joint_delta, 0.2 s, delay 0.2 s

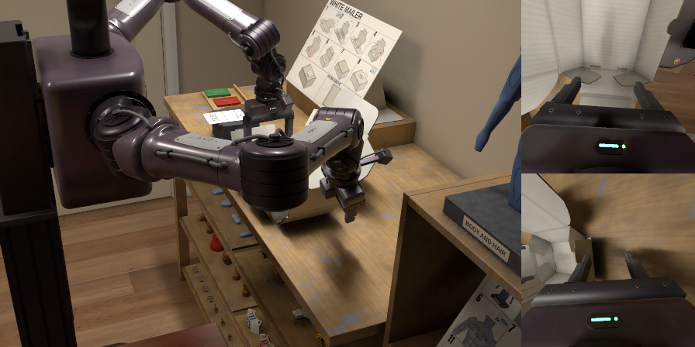R joints 108 61 -113 112 -50 8 144, 520 -170 106, 28 43 -86, 5 -90 -43, 62. L joints 124 31 -127 105 -65 22 72, 483 156 107, 2 0 -100, -100 -4 -2, 98. Torso joints 612. Base. Camera -90 -1219 829, 33 82 -48, 93 -37 1

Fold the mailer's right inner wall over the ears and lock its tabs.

R499500500499501500499500 L491505494499506490494500 B500500500
